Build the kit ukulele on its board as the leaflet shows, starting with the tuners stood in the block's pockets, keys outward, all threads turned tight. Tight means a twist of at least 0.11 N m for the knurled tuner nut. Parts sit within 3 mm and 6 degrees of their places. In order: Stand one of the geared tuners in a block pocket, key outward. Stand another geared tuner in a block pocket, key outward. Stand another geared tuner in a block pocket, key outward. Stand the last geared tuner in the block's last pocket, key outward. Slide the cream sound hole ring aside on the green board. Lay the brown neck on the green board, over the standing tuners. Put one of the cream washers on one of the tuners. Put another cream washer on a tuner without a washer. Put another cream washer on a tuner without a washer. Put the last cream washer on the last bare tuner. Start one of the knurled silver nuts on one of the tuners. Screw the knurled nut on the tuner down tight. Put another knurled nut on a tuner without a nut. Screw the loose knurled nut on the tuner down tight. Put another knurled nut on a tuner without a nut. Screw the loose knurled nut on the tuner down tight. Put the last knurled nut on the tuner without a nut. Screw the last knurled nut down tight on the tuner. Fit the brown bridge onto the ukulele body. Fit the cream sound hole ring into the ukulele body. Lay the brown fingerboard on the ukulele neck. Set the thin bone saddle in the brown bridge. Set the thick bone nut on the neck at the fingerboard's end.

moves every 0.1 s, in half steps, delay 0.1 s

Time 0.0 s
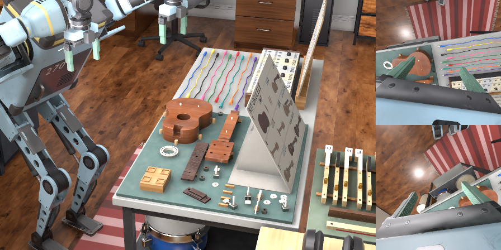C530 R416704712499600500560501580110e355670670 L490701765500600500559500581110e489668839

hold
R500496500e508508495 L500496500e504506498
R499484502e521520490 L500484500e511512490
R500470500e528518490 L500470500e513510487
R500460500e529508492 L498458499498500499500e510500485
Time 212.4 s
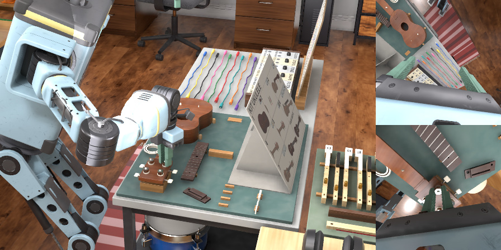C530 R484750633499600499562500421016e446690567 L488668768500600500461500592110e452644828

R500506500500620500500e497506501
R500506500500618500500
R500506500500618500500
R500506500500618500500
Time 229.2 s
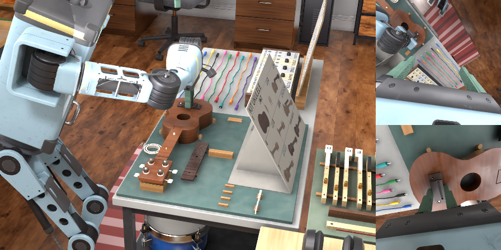C530 R504750727500600499474499403027e482697653 L488668768500600500461500592110e452644828

R497502501
R500504500
R503506499
R503510499
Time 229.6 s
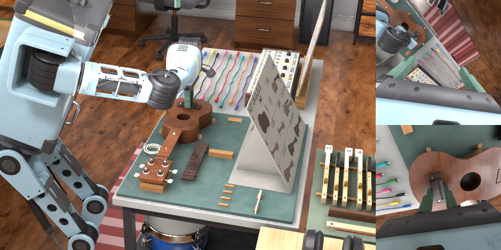C530 R504750727500600499474499403027e482697653 L488668768500600500461500592110e452644828

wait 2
R502506501
R502504504
R502502501
R501502498
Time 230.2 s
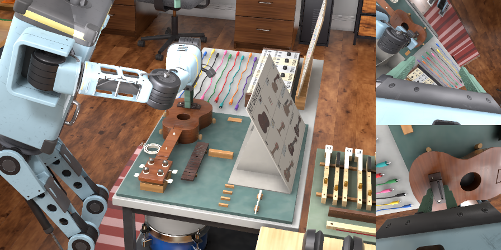C530 R504750727500600499474499403027e482697654 L488668768500600500461500592110e452644828

R499502497
R500502496
hold
R502502501
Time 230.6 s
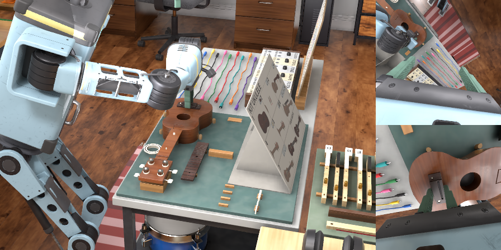C530 R504750727500600499474499403027e482697653 L488668768500600500461500592110e452644828

R499502502
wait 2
R502502501
R503502499
R506502499
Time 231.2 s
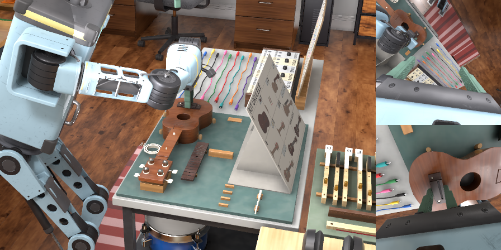C530 R504750727500600499474499403027e482697653 L488668768500600500461500592110e452644828

R503502499
R500504500
R500506500
R500510500
hold
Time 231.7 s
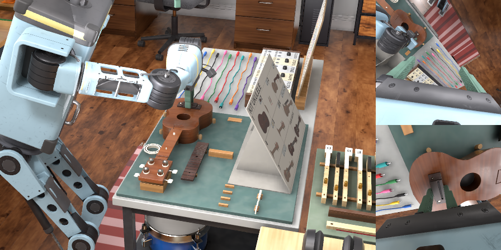C530 R504750727500600499474499403027e482697653 L488668768500600500461500592110e452644828

hold
R498502499
R497496501
hold
R500500500
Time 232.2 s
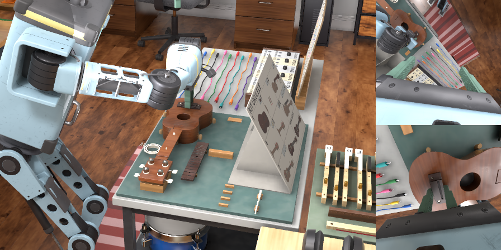C530 R504750727500600499474499403027e482697653 L488668768500600500461500592110e452644828

R500506500
R500510500
R500510500
hold
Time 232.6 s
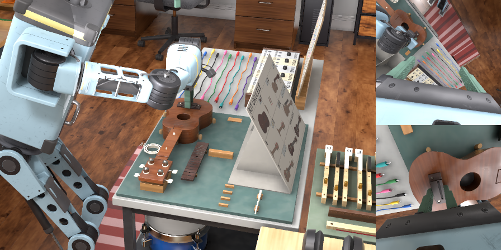C530 R504750727500600499474499403027e482697653 L488668768500600500461500592110e452644828

hold
R500502500
R502496501
hold
R501500498
R501508498
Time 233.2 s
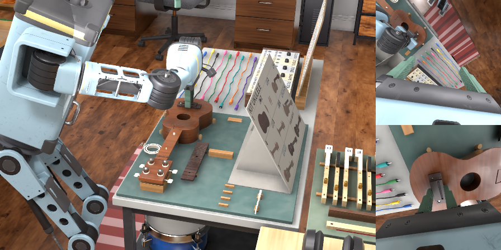C530 R504749727500600499474499403027e482697653 L488668768500600500461500592110e452644828

R500510500
R500510500
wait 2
R501506498
R499504497
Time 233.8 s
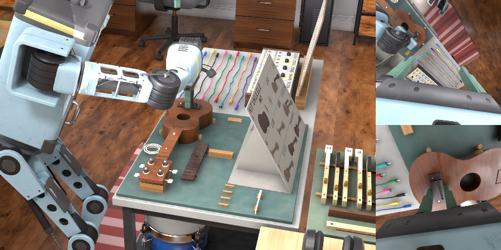C530 R504750727500600499474499403027e482697653 L488668768500600500461500592110e452644828

hold
R500502500
R501502503
R502502504
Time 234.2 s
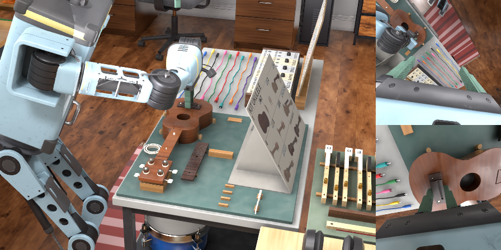C530 R504750727500600499474499403027e482697653 L488668768500600500461500592110e452644828

hold
R501502498
hold
R504502498
R501502498
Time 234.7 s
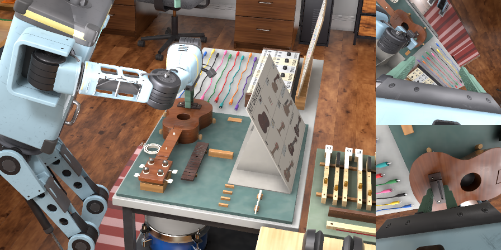C530 R504750727500600499474499403027e482697653 L488668768500600500461500592110e452644828

hold
R497502501
R496502500
R497502501
R500504500
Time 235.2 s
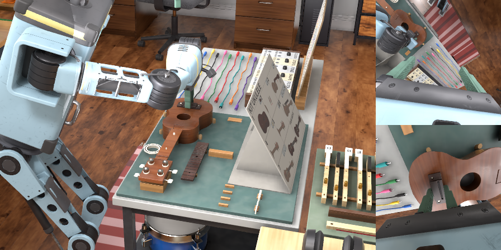C530 R504750727500600499474499403027e482697653 L488668768500600500461500592110e452644828

R503506499
R503508499
R503510499
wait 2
R500502500
R500496500
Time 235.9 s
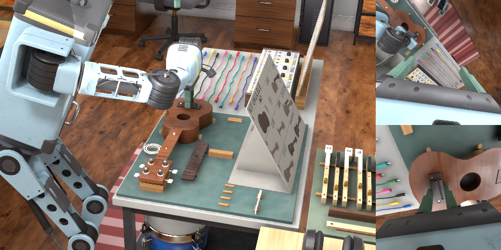C530 R504750727500600499474499403027e482697653 L488668768500600500461500592110e452644828

hold
R499500502
R499506502
R502510501
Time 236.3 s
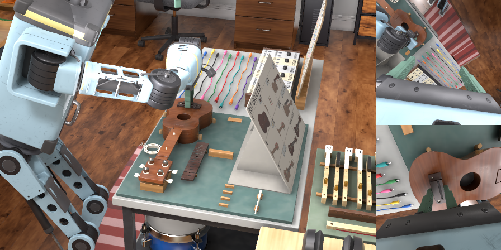C530 R504750727500600499474499403027e482697653 L488668768500600500461500592110e452644828

R500510500
hold
hold
R500502500
R500496500
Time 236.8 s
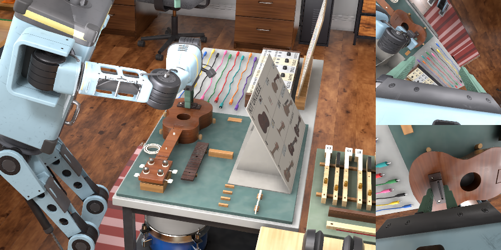C530 R504750727500600499474499403027e482697654 L488668768500600500461500592110e452644828

hold
R499500497
R499508497
R500510500
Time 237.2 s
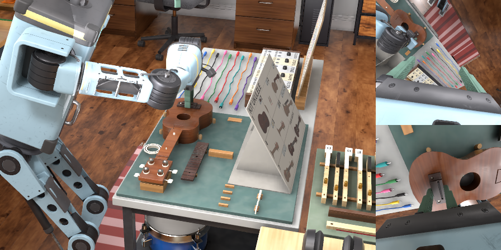C530 R504750727500600500474500403027e482697653 L488668768500600500461500592110e452644828

R500510500
hold
hold
R500510500499500502510
hold
